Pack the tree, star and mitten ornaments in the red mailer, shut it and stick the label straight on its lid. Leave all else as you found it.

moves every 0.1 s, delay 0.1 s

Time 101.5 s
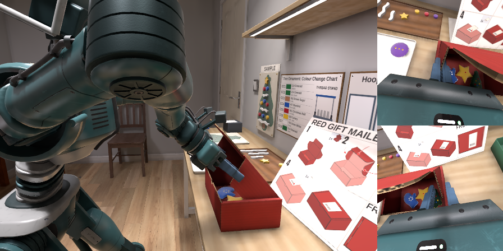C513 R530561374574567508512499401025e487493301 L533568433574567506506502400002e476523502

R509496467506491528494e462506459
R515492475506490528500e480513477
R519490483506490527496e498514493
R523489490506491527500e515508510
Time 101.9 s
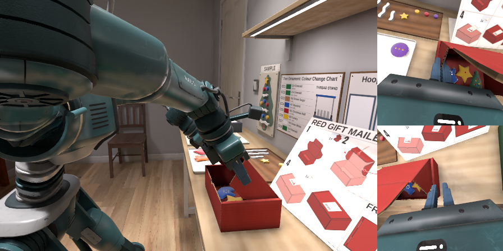C513 R532558362543588520522512403013e473494286 L532568433574567506506502400002e476523502

R528486496505491527500
R527485503505490526500
R523486509505491523500
R520488511505493522500
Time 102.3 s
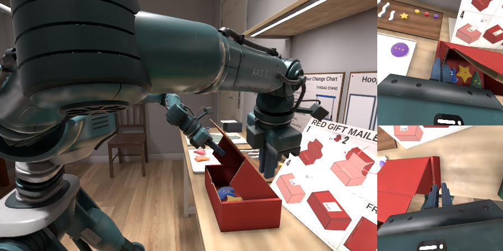C513 R543553359503595531527529408009e483496294 L533568433574567506506502400002e476523502

R515491521504495517503
R509496538502497508503
R503500549500499501490e515498534
R498503553e511497530
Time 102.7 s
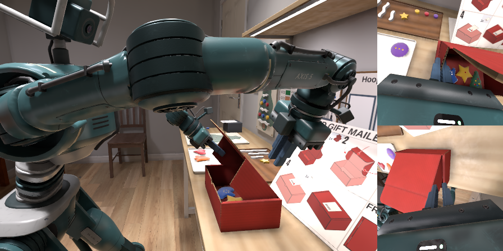C513 R549549369478591536526541413012e496499313 L533568433574567506506502400002e476523502

R495505552e508497528
R493506550e508499528
R493506543e506501524
R492507534e504502518
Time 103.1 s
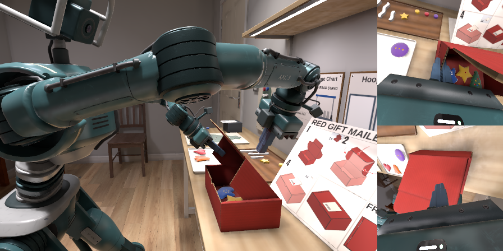C513 R547551391478591535526540412000e500498326 L533568433574567506506502400002e476522502

R492508525e503502513
R492508521e503503510
R494507515e502502507
R497504508
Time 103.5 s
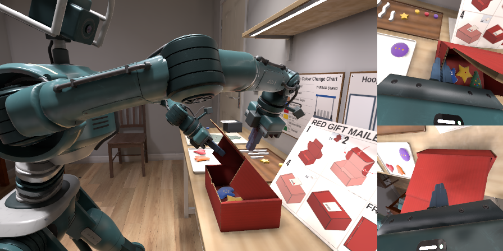C513 R544554403478591535526540412000e502499332 L533568433574567506506502400002e476523502

hold
hold
L500500500500500499524
hold
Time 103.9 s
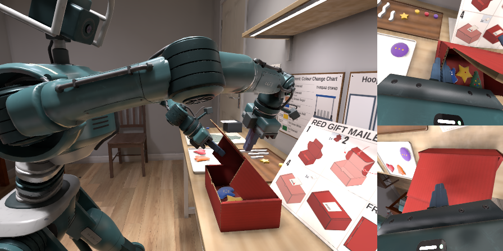C513 R543555405478591535526540412000e502499333 L533568433574567506506502400002e476523502

hold
hold
hold
hold
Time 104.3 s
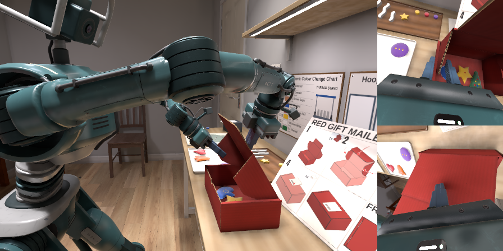C513 R543555405479591535526540412000e502499333 L533568433575566506506502400026e476523502

L499499500
L492492500
L483485500
L478481500498500500500
L479480502495500501504
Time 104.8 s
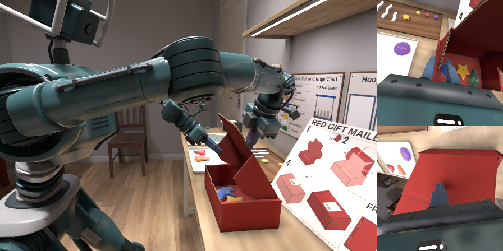C513 R543555405479591535526540412000e502499333 L528564433575566506506502400026e476521503

L486484507486498507500e483494521
L494489512476495514505e473497530
L498491515470494518500e465502535
L499490515469495518504e463503533
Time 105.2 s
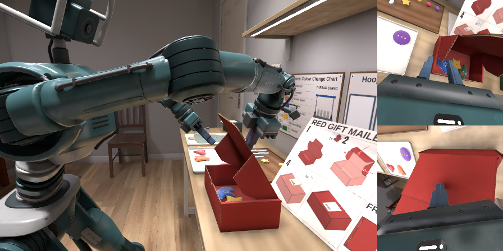C513 R543555405479591535526540412000e502499333 L523557436565575491512478403034e469519511

L499489514469495518500
L499487512469494518503
L499487507469494518500
L499487502468495518500
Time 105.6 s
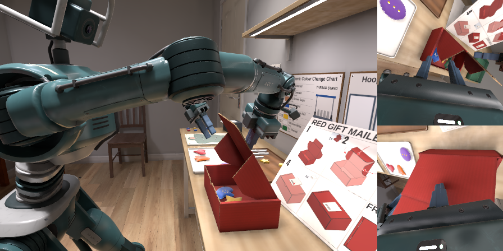C513 R543555405479591535526540412000e502499333 L522552441547578459530442424041e455521523

L499488499468495518500
L500488497469495518505
L500487496469495518500
L500485496468494518500
